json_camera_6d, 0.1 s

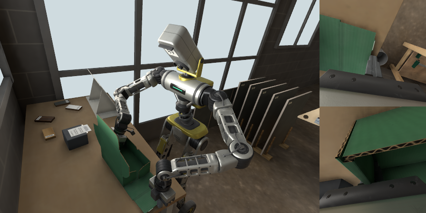R -279 251 979, -42 89 19, 64 43 -64, 9. L 0 419 735, -8 88 48, 65 41 -65, 0. Base. Camera 736, 8 -87 -48
{"right": {"position": [-0.279, 0.251, 0.979], "rotation": [0.646, 0.149, 0.749, 0.638, 0.433, -0.637], "gripper": 0.009}, "left": {"position": [0.000, 0.419, 0.735], "rotation": [0.759, -0.257, 0.598, 0.647, 0.407, -0.645], "gripper": 0.000}, "base": [0.000, 0.000, 0.000]}

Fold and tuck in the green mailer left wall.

{"right": {"position": [-0.281, 0.256, 0.982], "rotation": [0.627, 0.161, 0.762, 0.631, 0.467, -0.619], "gripper": 0.001}, "left": {"position": [-0.002, 0.404, 0.731], "rotation": [0.760, -0.256, 0.597, 0.644, 0.416, -0.641], "gripper": 0.000}, "base": [0.000, 0.000, 0.000]}
